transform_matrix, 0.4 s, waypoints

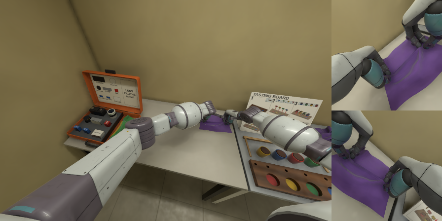R 662 -544 819, 1 -1 -100, 99 -10 1, 0, tips 23 49 149, 29 72 152, 6 61 153. L 711 -382 819, 0 1 -100, -90 44 0, 2, tips 20 -40 151, 28 -59 153, 6 -67 151. Base. Head -5 45. Camera 142 -6 1524, 70 -6 -71, -9 -100 0
right matrix: 0.102 0.995 0.006 0.662 0.995 -0.102 -0.006 -0.544 -0.006 0.007 -1.000 0.819; gripper: 0.000; thumb: 0.023 0.049 0.149; index: 0.029 0.072 0.152; middle: 0.006 0.061 0.153
left matrix: -0.437 -0.900 0.001 0.711 -0.900 0.437 0.006 -0.382 -0.006 0.002 -1.000 0.819; gripper: 0.002; thumb: 0.020 -0.040 0.151; index: 0.028 -0.059 0.153; middle: 0.006 -0.067 0.151
base: 0.000 0.000 0.000
head: -0.089 0.786

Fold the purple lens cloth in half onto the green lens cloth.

right matrix: 0.104 0.995 -0.002 0.659 0.995 -0.104 -0.007 -0.545 -0.007 -0.002 -1.000 0.812; thumb: 0.024 0.064 0.144; index: 0.030 0.059 0.148; middle: 0.007 0.052 0.150
left matrix: -0.437 -0.899 0.001 0.712 -0.899 0.437 0.008 -0.381 -0.008 0.003 -1.000 0.813; gripper: 0.000; thumb: 0.024 -0.064 0.144; index: 0.029 -0.043 0.146; middle: 0.006 -0.061 0.150
